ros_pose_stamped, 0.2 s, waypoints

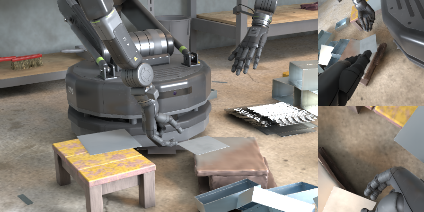R 395 -79 122, 14 83 -54, -10 -53 -84, 22, tips 15 28 125, 24 65 126, 6 66 125, -10 40 67, -21 39 59. L 287 281 262, -6 13 -99, -41 90 14, 29, tips 55 -104 75, 26 -142 100, 4 -153 102, -18 -145 97, -39 -121 88. Camera 1593 -786 657, -84 46 -30, 49 87 -2
right_pose: {position: {x: 0.3947, y: -0.0793, z: 0.1220}, orientation: {x: -0.875, y: 0.077, z: -0.040, w: 0.476}}
right_gripper: {position: 0.0220}
right_thumb: {thumb_x: 0.0153, thumb_y: 0.0285, thumb_z: 0.1248}
right_index: {index_x: 0.0238, index_y: 0.0653, index_z: 0.1255}
right_middle: {middle_x: 0.0063, middle_y: 0.0656, middle_z: 0.1253}
right_ring: {ring_x: -0.0098, ring_y: 0.0402, ring_z: 0.0665}
right_little: {little_x: -0.0209, little_y: 0.0389, little_z: 0.0592}
left_pose: {position: {x: 0.2866, y: 0.2809, z: 0.2617}, orientation: {x: 0.214, y: -0.974, z: -0.069, w: 0.017}}
left_gripper: {position: 0.0286}
left_thumb: {thumb_x: 0.0554, thumb_y: -0.1038, thumb_z: 0.0746}
left_index: {index_x: 0.0265, index_y: -0.1416, index_z: 0.0995}
left_middle: {middle_x: 0.0044, middle_y: -0.1533, middle_z: 0.1022}
left_ring: {ring_x: -0.0179, ring_y: -0.1448, ring_z: 0.0969}
left_little: {little_x: -0.0393, little_y: -0.1206, little_z: 0.0882}

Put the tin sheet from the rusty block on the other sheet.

right_pose: {position: {x: 0.3952, y: -0.0748, z: 0.0932}, orientation: {x: -0.875, y: 0.078, z: -0.040, w: 0.476}}
right_gripper: {position: 0.0219}
right_thumb: {thumb_x: 0.0154, thumb_y: 0.0285, thumb_z: 0.1248}
right_middle: {middle_x: 0.0063, middle_y: 0.0657, middle_z: 0.1246}
right_ring: {ring_x: -0.0099, ring_y: 0.0410, ring_z: 0.0662}
right_little: {little_x: -0.0214, little_y: 0.0389, little_z: 0.0599}
left_pose: {position: {x: 0.2864, y: 0.2809, z: 0.2620}, orientation: {x: 0.214, y: -0.974, z: -0.069, w: 0.016}}
left_gripper: {position: 0.0287}
left_index: {index_x: 0.0273, index_y: -0.1444, index_z: 0.0957}
left_middle: {middle_x: 0.0047, middle_y: -0.1524, middle_z: 0.1029}
left_ring: {ring_x: -0.0180, ring_y: -0.1448, ring_z: 0.0969}
left_little: {little_x: -0.0397, little_y: -0.1231, little_z: 0.0846}
